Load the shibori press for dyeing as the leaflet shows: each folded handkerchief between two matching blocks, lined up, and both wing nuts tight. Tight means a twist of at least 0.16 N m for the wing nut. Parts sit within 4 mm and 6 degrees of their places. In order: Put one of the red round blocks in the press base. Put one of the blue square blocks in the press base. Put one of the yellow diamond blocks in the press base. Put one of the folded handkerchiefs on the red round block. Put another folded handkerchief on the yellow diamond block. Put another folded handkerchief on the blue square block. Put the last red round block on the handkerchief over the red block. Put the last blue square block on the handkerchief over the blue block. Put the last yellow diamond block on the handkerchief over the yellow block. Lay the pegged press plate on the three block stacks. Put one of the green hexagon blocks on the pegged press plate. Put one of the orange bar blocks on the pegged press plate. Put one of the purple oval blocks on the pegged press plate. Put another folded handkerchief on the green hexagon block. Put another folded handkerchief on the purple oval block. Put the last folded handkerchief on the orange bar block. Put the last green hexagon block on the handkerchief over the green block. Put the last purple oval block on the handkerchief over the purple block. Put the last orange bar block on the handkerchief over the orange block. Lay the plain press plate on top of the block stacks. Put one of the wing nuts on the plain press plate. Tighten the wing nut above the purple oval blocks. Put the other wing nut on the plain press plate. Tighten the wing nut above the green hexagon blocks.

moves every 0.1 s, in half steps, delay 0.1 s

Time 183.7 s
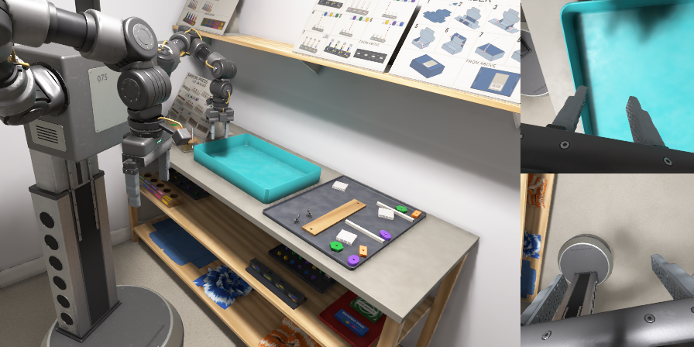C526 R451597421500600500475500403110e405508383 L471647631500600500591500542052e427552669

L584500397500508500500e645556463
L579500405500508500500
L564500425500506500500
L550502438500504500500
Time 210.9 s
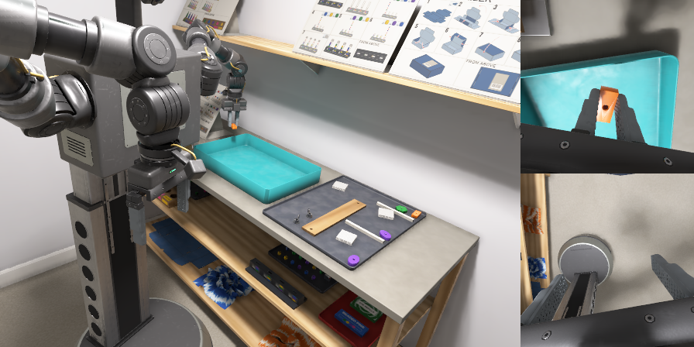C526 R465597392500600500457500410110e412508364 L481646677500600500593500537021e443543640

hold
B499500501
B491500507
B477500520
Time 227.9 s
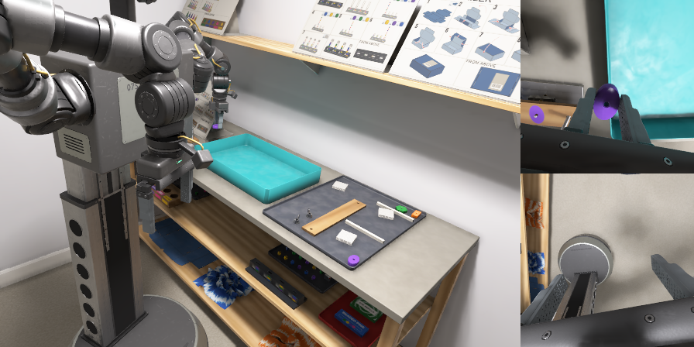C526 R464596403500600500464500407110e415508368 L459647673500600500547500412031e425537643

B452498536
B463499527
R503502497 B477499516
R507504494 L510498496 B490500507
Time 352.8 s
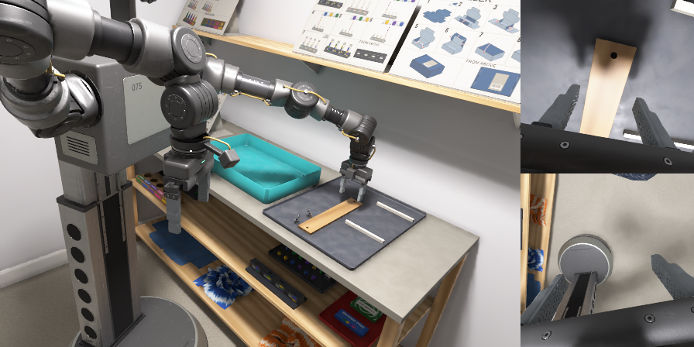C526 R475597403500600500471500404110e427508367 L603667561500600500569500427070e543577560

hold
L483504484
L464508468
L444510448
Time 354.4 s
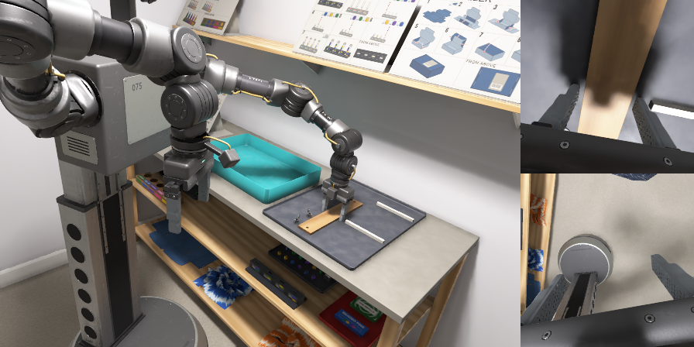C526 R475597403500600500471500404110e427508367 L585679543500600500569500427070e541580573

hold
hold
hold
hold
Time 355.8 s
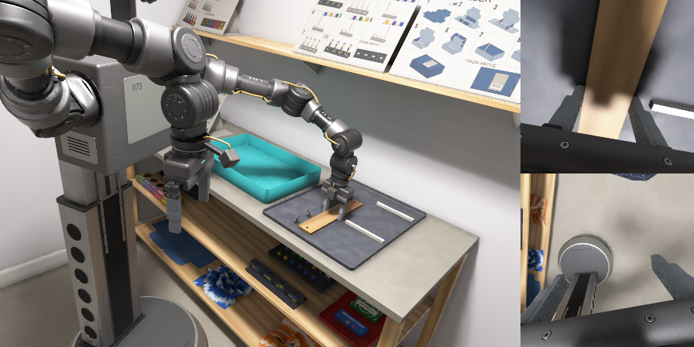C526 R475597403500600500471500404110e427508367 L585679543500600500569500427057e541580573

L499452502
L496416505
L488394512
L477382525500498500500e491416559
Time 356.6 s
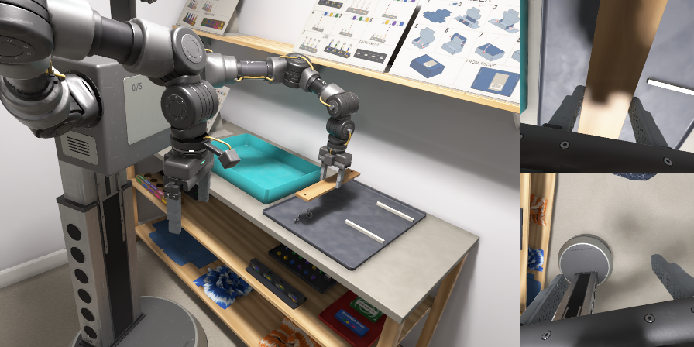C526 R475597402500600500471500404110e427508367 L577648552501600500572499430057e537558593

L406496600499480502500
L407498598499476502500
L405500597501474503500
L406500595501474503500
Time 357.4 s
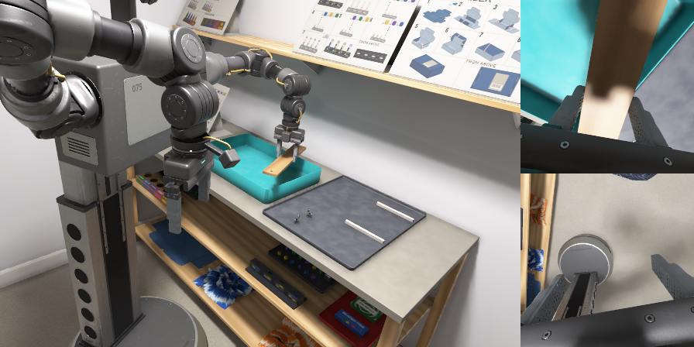C526 R475597403500600500471500404110e427508367 L538646593500600500591499460057e500562637

L407500593500470500500e374502553
L406500595501470503500e371478544
L408500596501470503500e375450530
L408500596500468500500e378430518
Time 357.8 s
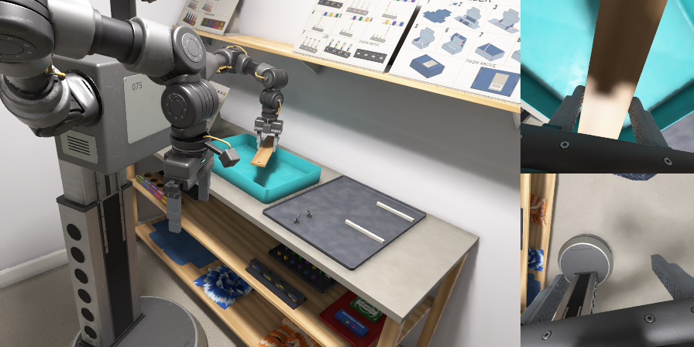C526 R475597403500600500471500404110e428508367 L518647613500600499598500481057e473562649

L408496596501468498500e383426505
L411496595503470499500
L409498594502472501500
L408498596500472500500
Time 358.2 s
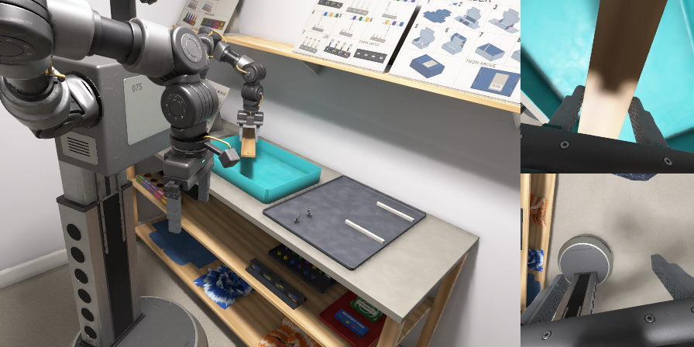C526 R475597403500600500471500404110e427508367 L499646634500600500600500504057e448549651

L408500596500472500500e400486484
L408500596500474500500e412494483
L406500595500476500500
L406498595502478501500
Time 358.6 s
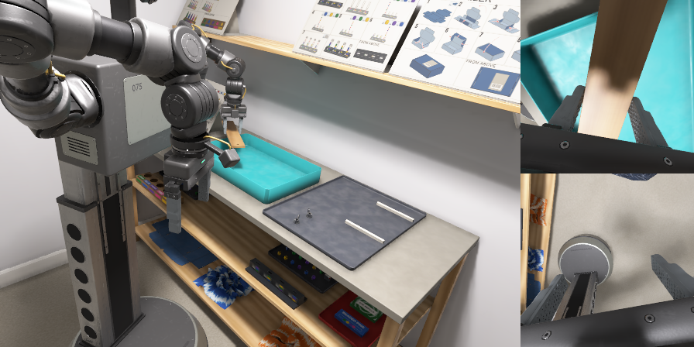C526 R475597403500600500471500404110e427508367 L480647655501600500597500524057e428545648

L409498594502478501500
L409498594502480501500
L410500597502484501500e479506493
L417500595502490501500e496512500
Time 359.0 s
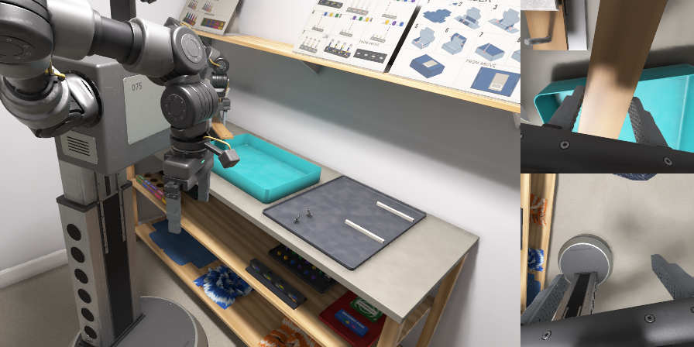C526 R475597403500600500471500404110e427508367 L460647675500600500592500539057e417544645

L433498589
L462498571
L485498552
L500500526
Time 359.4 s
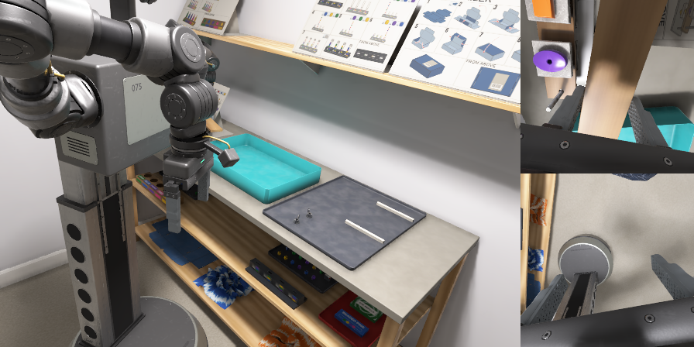C526 R475597403500600500471500404110e427508367 L445646694501600500590499543057e419546646

hold
L501498498500500500500
hold
hold
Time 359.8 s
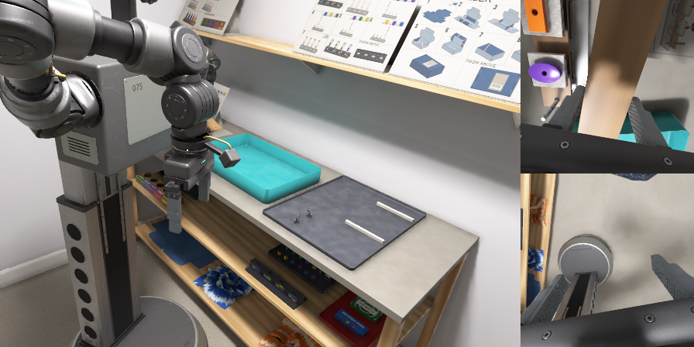C526 R475597403500600500471500404110e427508367 L445647697500600500590500543057e422547647

hold
hold
hold
L500500500
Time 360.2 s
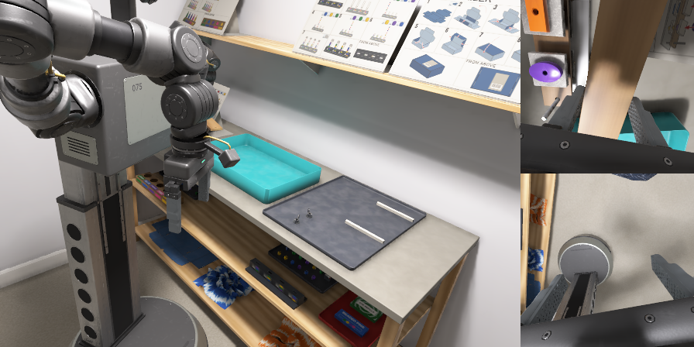C526 R475597403500600500471500404110e427508367 L446647697500600500590500543057e422547647

hold
L500500500
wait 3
B496500504
B484500514
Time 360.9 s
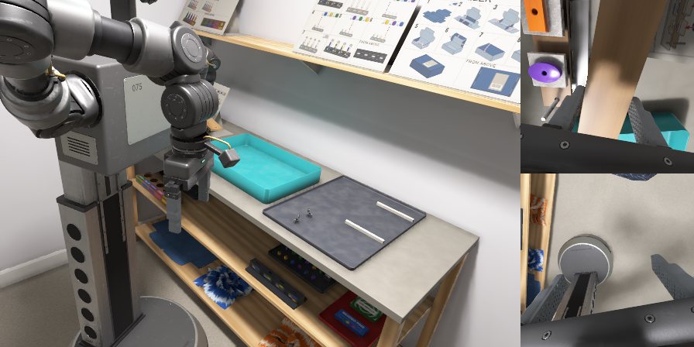C526 R475597403500600500471500404110e427508367 L445647697500600500590500543057e422547647

B468499527
L488502504 B455498538
R485492509 B451498542
L490500502 B453498539
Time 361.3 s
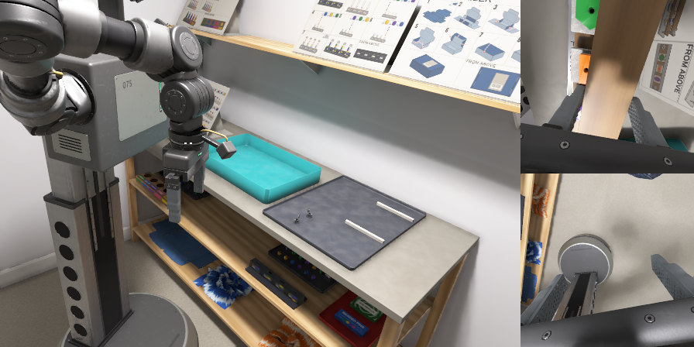C526 R471597415500600500479500402110e426508373 L415647705500600500586500550057e401547652

B465499529
B481500516
R514508488 L518494494
R512506492
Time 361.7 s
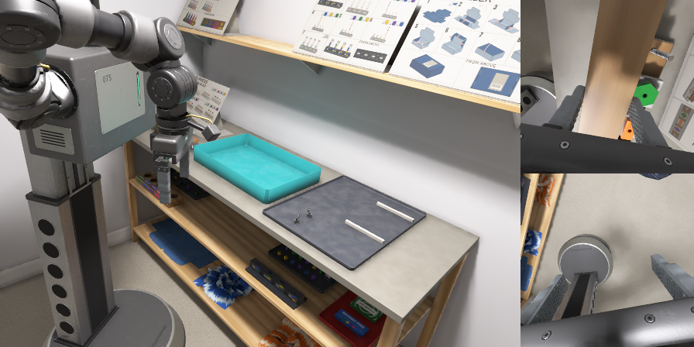C526 R464596425501600500487500401110e424508382 L387647711501600500582499557057e373547657

hold
hold
hold
L496498498
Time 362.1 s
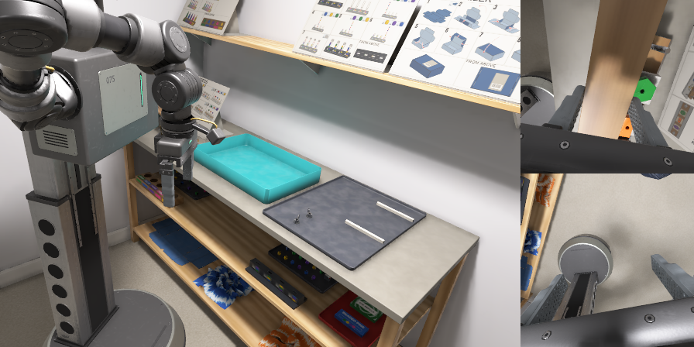C526 R465597424500600500486500401110e424508382 L389647710500600500582500557057e374547657

hold
hold
hold
hold
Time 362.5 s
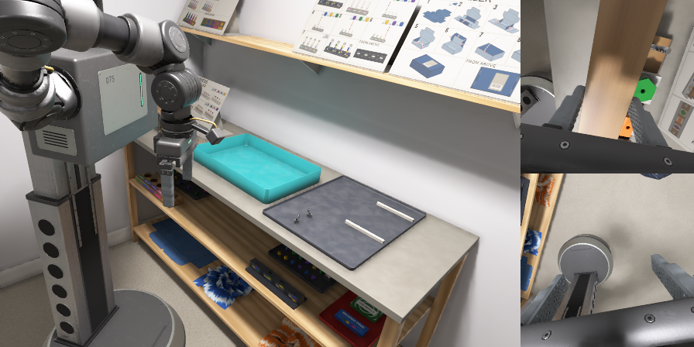C526 R465597424500600500486500401110e423508382 L389647710500600500582500557057e374547657

L515500495
L535500489
L556498480
L568498477500502500500
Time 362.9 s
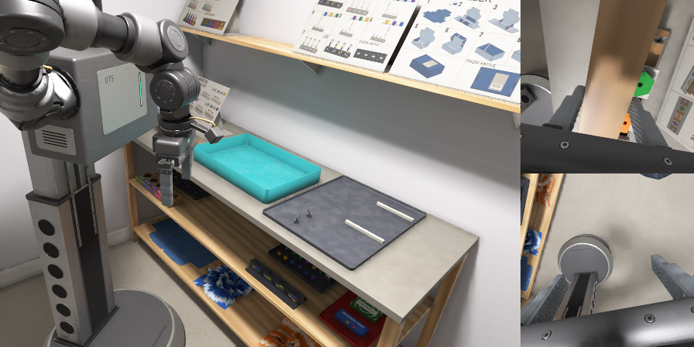C526 R465597424500600500486500401110e423508382 L394647709500600500582500557057e374547657

L573500476
L568502478498502499500
L555504482
L538506488
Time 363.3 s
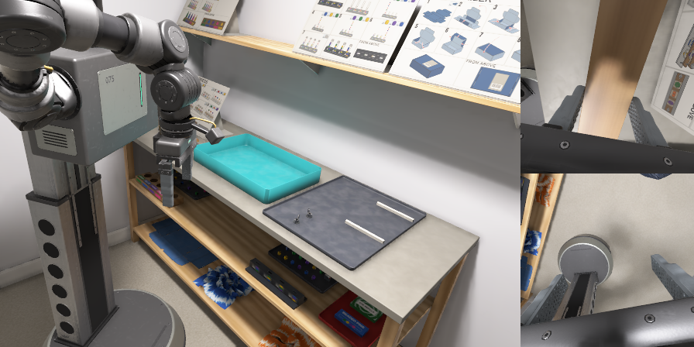C526 R465597424500600500486500401110e423508382 L409647704500600500583500556057e378546659

L520510493
L505512498
hold
hold
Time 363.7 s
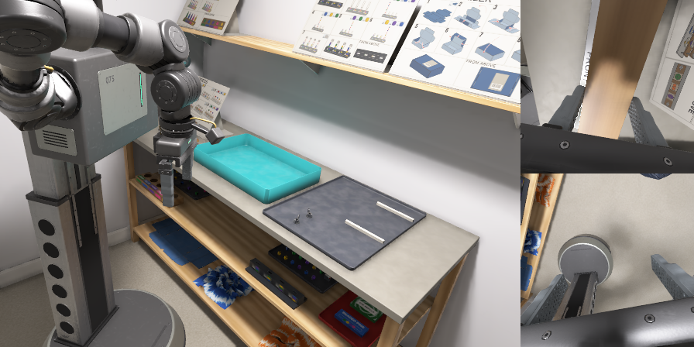C526 R465597424500600500486500401110e423508382 L412650703500600500583500556057e380548660

hold
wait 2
L501502498
L503504497
L503506497
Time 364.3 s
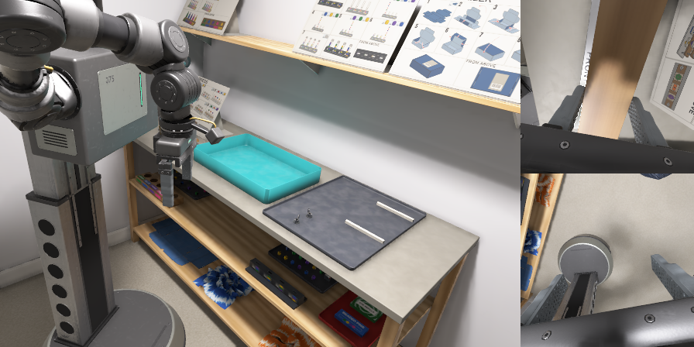C526 R465597424500600500486500401110e423508382 L412650703500600500583500556057e380548660

L503508499
hold
hold
L500506500
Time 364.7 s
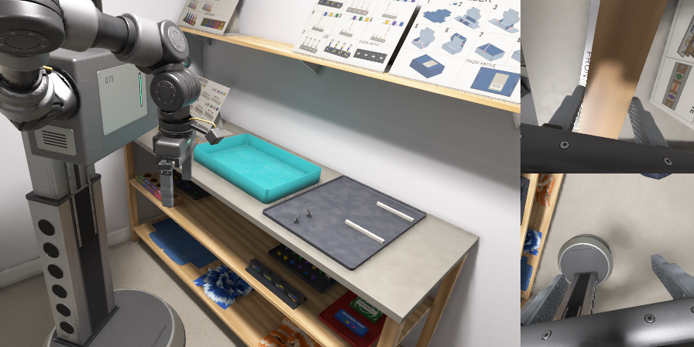C526 R465597424500600500486500401110e423508382 L413650702500600500583500556057e381549660

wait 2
L500494500
L497482501
L488476504
L473480508
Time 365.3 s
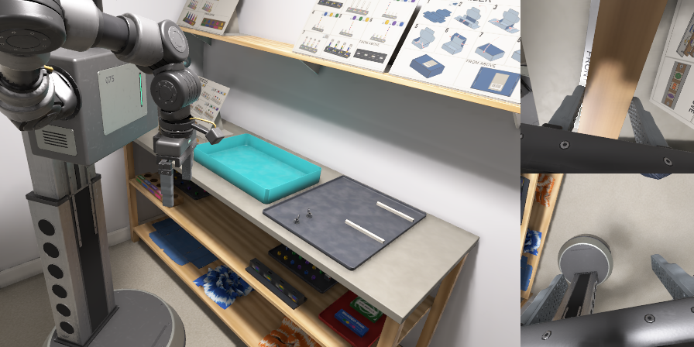C526 R465597424500600500486500401110e423508382 L412649703500600500583500555057e380547660

L448488515
L431496521
L422498526
L422500526e480506492
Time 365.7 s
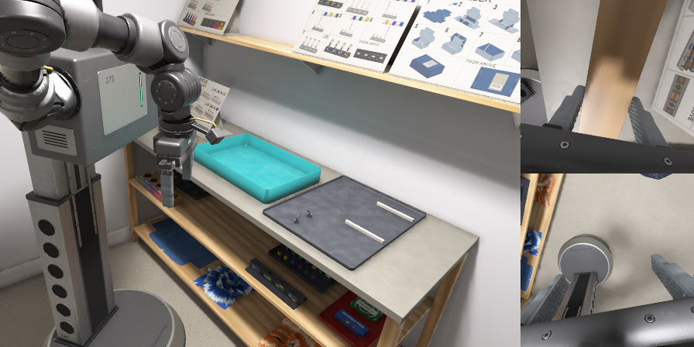C526 R465597424500600500486500401110e423508382 L403646706500600500583500555057e377545658

L435500521e482508492
L453498515
L475498509
L493498501
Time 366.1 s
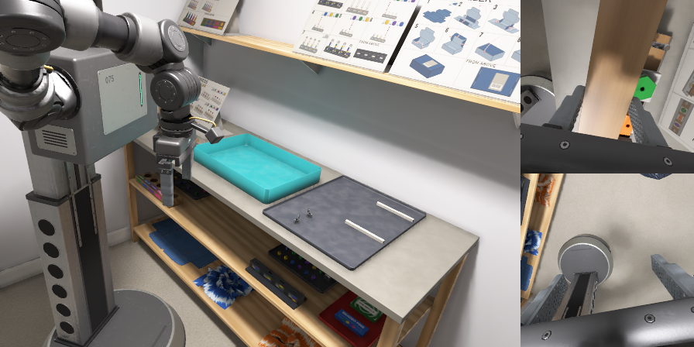C526 R465596424500600500486500401110e423508382 L389647710501600500583500555057e374547657

hold
hold
hold
L518500494
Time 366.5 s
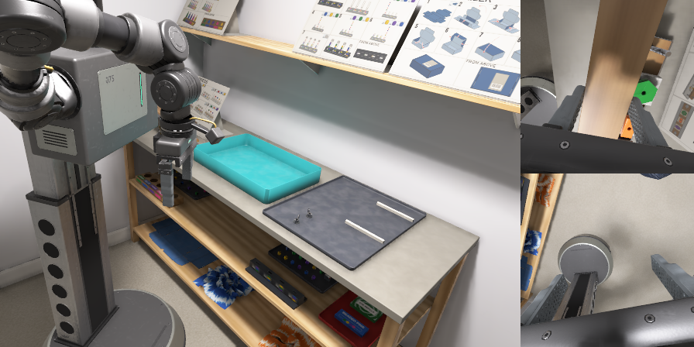C526 R465597424500600500486500401110e423508382 L388646711500600500583500556057e374547657

L538500488
L558500481
L568500477
L574500474
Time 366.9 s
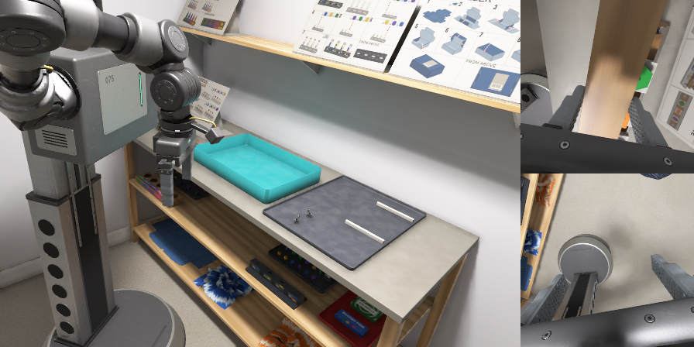C526 R465597424500600500486500401110e424508382 L397647708500600500583500556057e375546658

L570502477500500500500
L560504482
L540506486
L520510493
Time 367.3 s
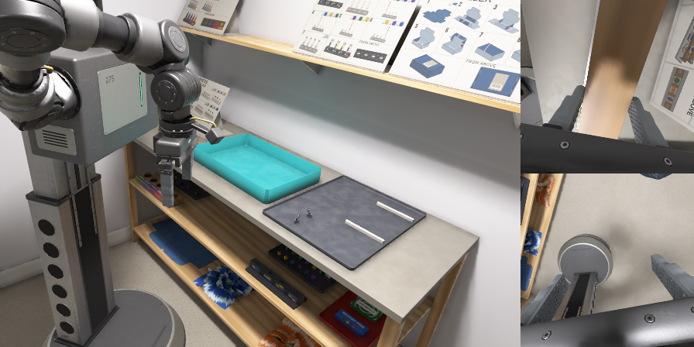C526 R465597424500600500486500401110e423508382 L411648703500600500583500556057e379546659

L506512496
hold
hold
L500498500
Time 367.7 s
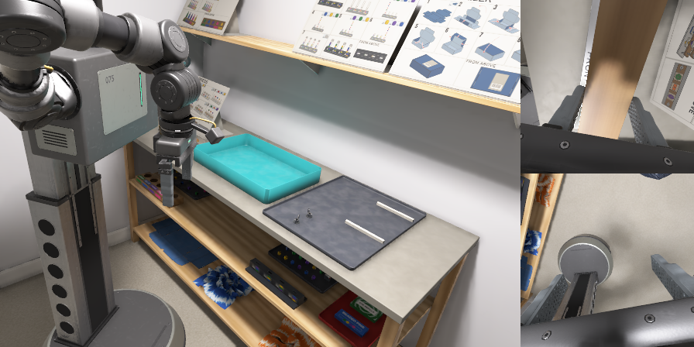C526 R465597424500600500486500401110e423508382 L412650703500600500583500556057e380548660

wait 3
L502500501
L504502502
L504504500
L503506499
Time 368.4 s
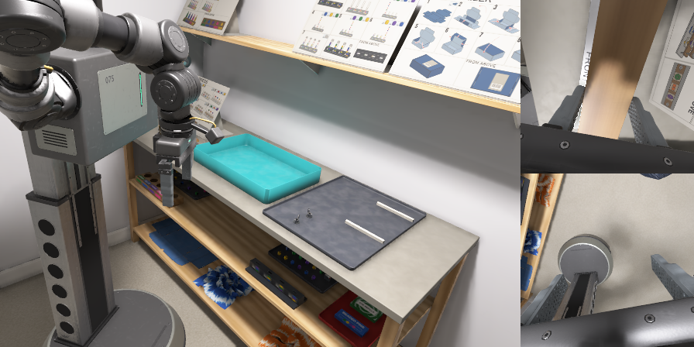C526 R465597424500600500486500401110e423508382 L413650703500600500583500556057e381548660

L500506500
L498506499
hold
hold
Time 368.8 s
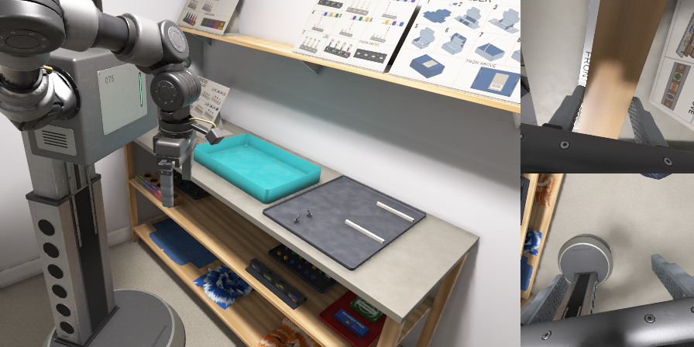C526 R465597424500600500486500401110e424508382 L413650703500600500583499556057e381549661

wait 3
L500494500
L497482501
L488476504
L474480506
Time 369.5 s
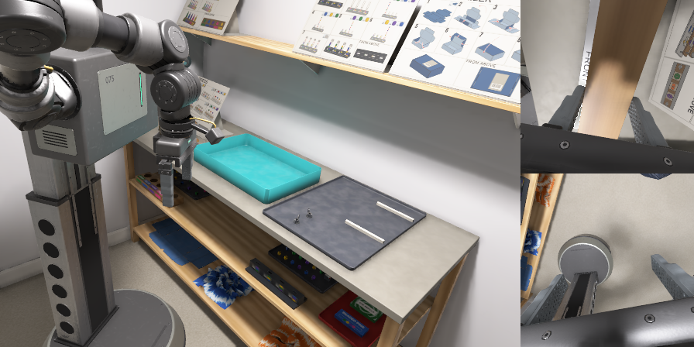C526 R465597424500600500486500401110e423508382 L413649703500600500583500556057e381547660

L449488513
L429494520500498500500e472504488
L420498525e472506488
L421500523
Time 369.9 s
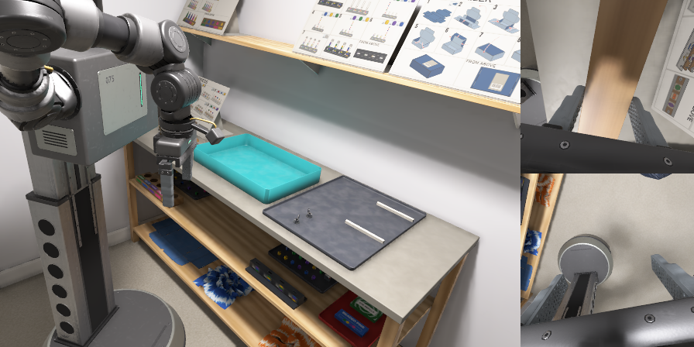C526 R465597424500600500486500401110e423508382 L403646706500600500583500556057e377546658

L433498520
L453498515502500501500
L475498507
hold
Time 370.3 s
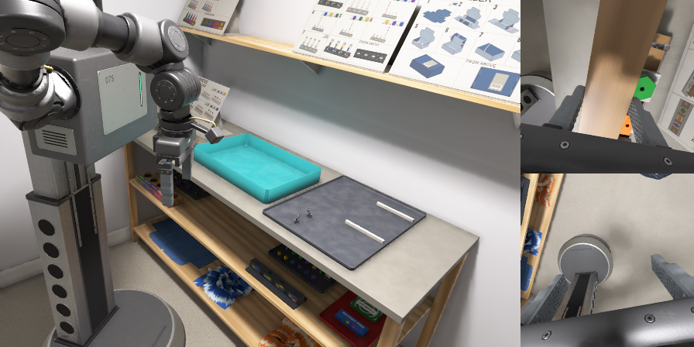C526 R465597424500600500486500401110e423508382 L389646710500600500583500556057e374547657

hold
hold
hold
L516500494
L536500487
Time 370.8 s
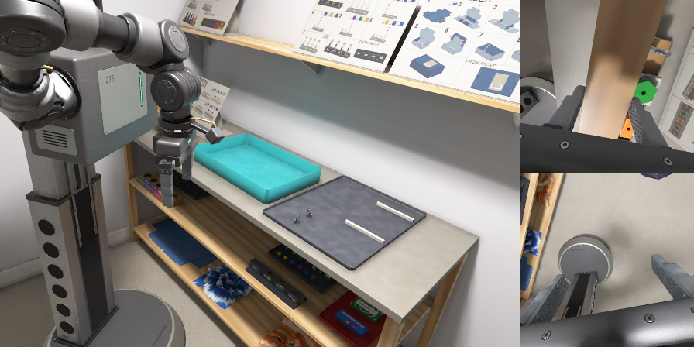C526 R465597424500600500486500401110e423508382 L388646711500600500583500556057e373547657

L558500481
L570500477
L575500475
L573502476
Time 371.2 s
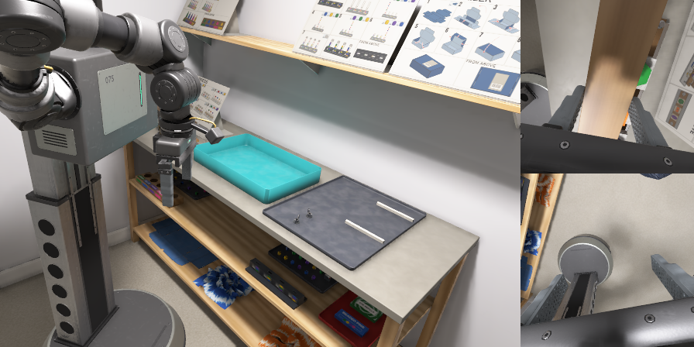C526 R465597424500600500486500401110e423508382 L399647707500600501583500556057e375546658

L558504481498500499500
L542506487
L520510493
L506512496
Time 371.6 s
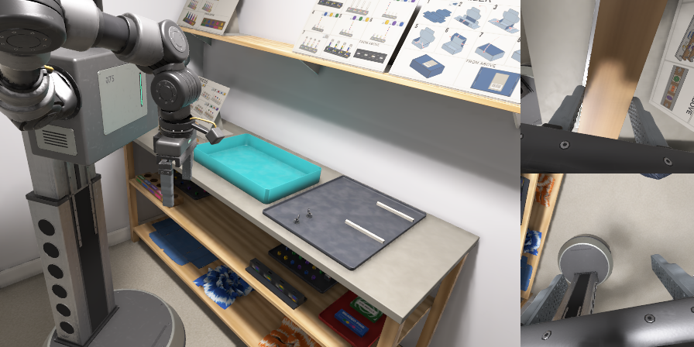C526 R465597424500600500486500401110e423508382 L411648703500600500583500556057e380547660

hold
hold
L500498500
hold
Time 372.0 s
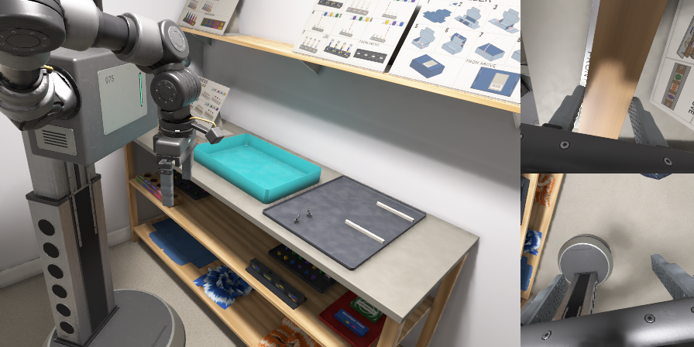C526 R465597424500600500486500401110e423508382 L412649703500600500583500556057e380548660

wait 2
L500502500
L503506499
L503508499
L501508498
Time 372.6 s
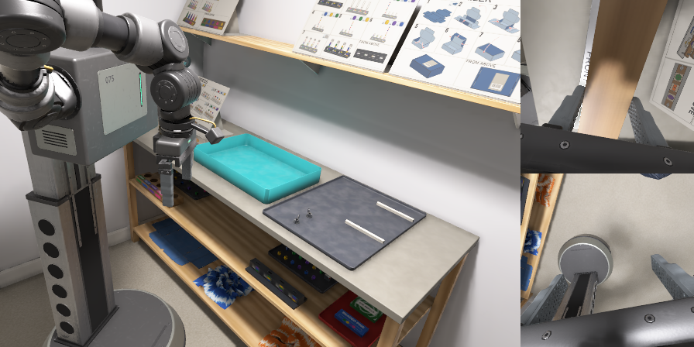C526 R465597424500600500486500401110e423508382 L413650703500600500583500556057e380549660

hold
hold
L500506500
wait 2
L500494500
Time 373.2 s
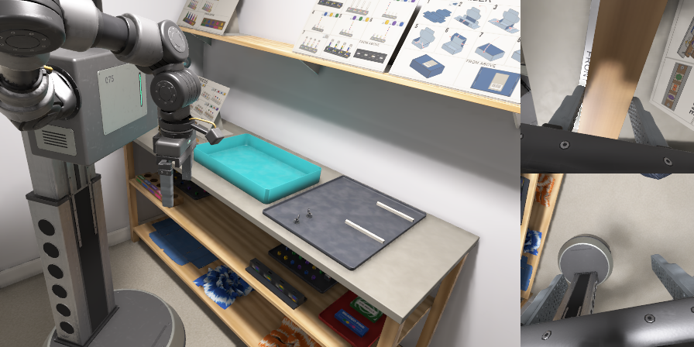C526 R465597424500600500486500401110e424508382 L413650702500600500583500556057e381549660

L497482501
L488476504
L474480506
L451488514
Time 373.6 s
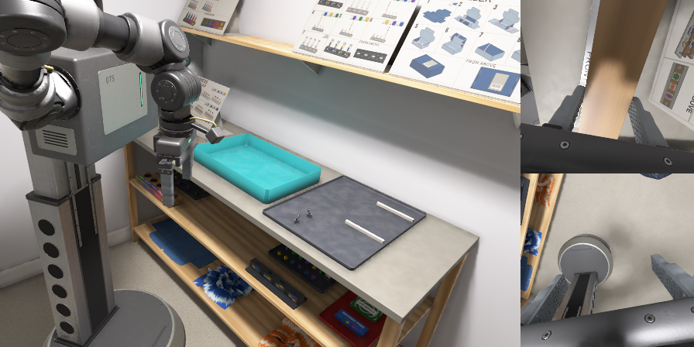C526 R465597424500600500486500401110e423508382 L412648703500600500583500556057e380547660

L431494521e474504489
L420498525e474504489
L420500525
L434498522502500501500
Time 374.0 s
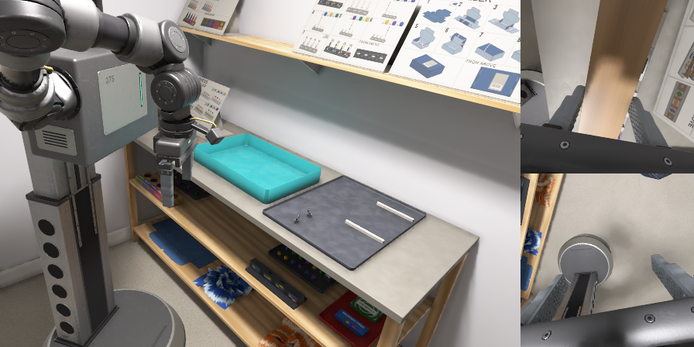C526 R465597424500600500486500401110e423508382 L399646707500600499583500556057e375546658

L453498515
L474498506
hold
hold
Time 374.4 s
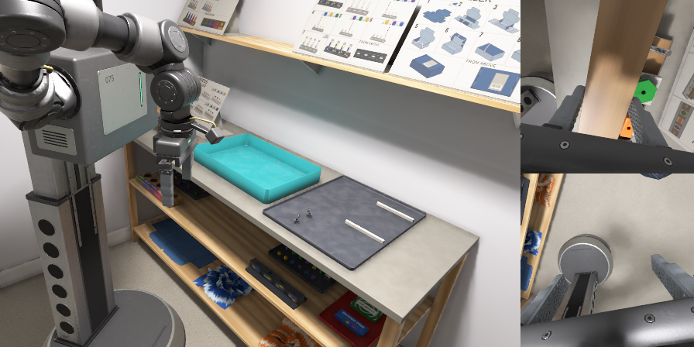C526 R465597424500600500486500401110e424508381 L388646710500600500583500556057e373547657

hold
hold
L518500492
L538500488
L558500481
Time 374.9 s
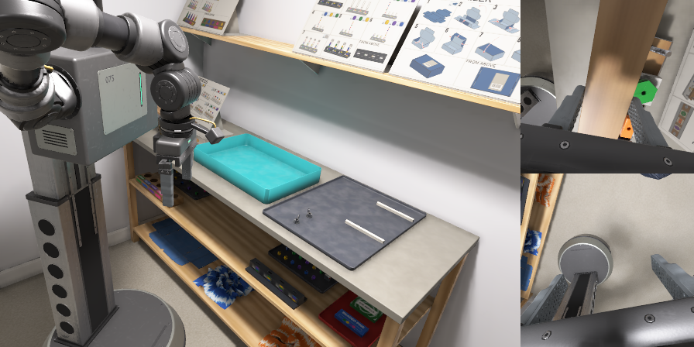C526 R465597424500600500486500401110e424508382 L389647710500600500583500556057e373547657

L568500477
L575500475
L573502476
L558504481
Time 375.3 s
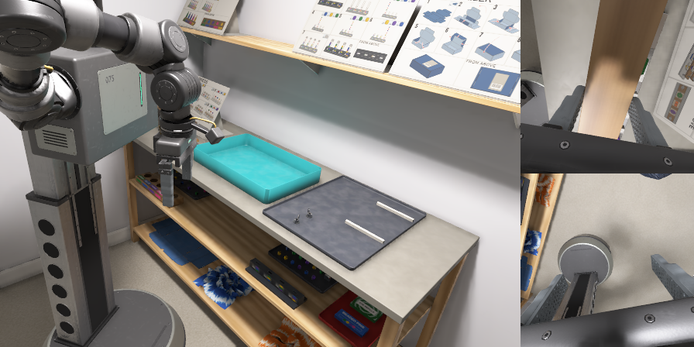C526 R465597424500600500486500401110e424508382 L403647706500600500583500556057e376546658

L540506486498500499500
L520510493
L508512497
hold
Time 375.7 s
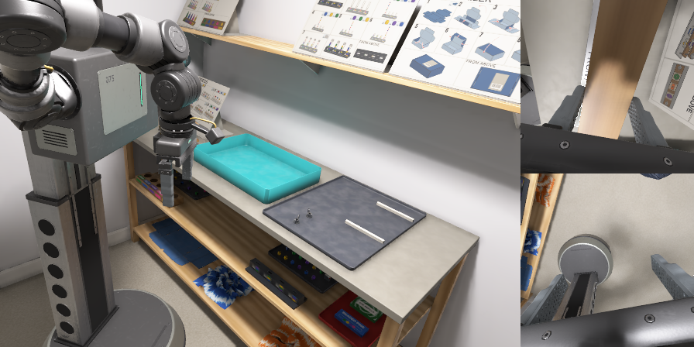C526 R465597424500600500486500401110e424508382 L412648703500600500583500556057e380547660

L498502499
hold
hold
hold
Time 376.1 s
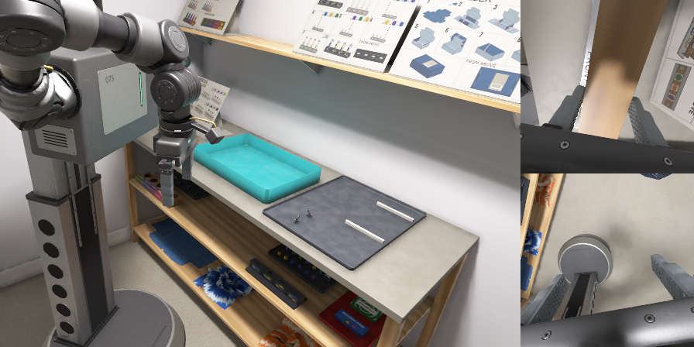C526 R465597424500600500486500401110e424508382 L412650702500600500583500556057e380548660

L502500501
L503502503
L501506503
L500508500
hold
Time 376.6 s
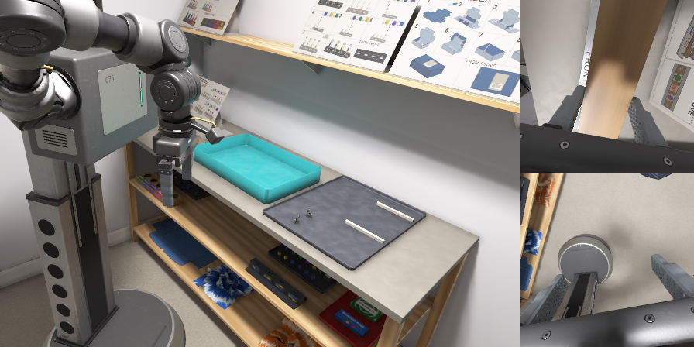C526 R465597424500600500486500401110e424508382 L412650703500600500583500556057e381549661

hold
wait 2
L500500500
hold
hold
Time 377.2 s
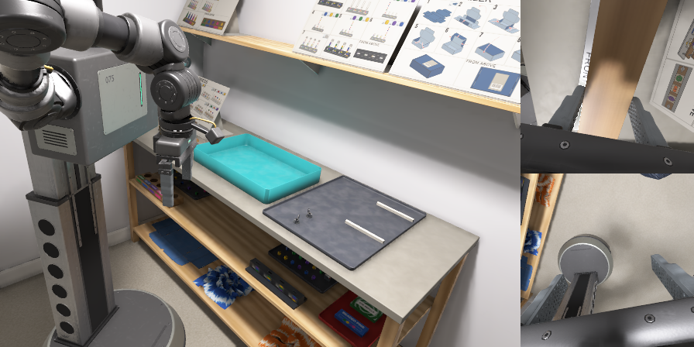C526 R465597424500600500486500401110e424508382 L412651703500600500583500556057e381549661

hold
L501510498
L501522498
L500524500
